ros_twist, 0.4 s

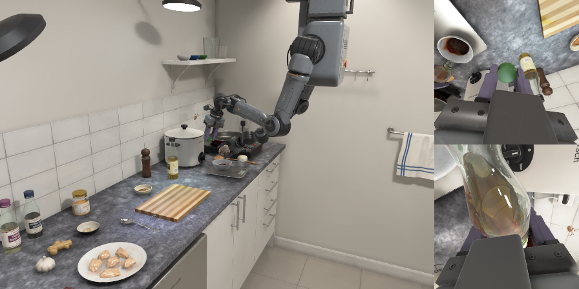R 578 -165 81, 83 -7 -55, 55 1 83, 68. L 516 156 255, 31 -3 -95, 57 80 16, 31. Base. Camera -234 1686 708, 40 -87 -28, -91 -42 1

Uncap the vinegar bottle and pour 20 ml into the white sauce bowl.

right_twist: {linear: {x: 0.000, y: 0.000, z: 0.000}, angular: {x: 0.00, y: 0.00, z: 0.00}}
right_gripper: {position: 0.058}
left_twist: {linear: {x: 0.000, y: 0.000, z: 0.000}, angular: {x: 0.00, y: 0.00, z: 0.00}}
left_gripper: {position: 0.000}
cmd_vel: {linear: {x: 0.000, y: 0.000}, angular: {z: 0.000}}
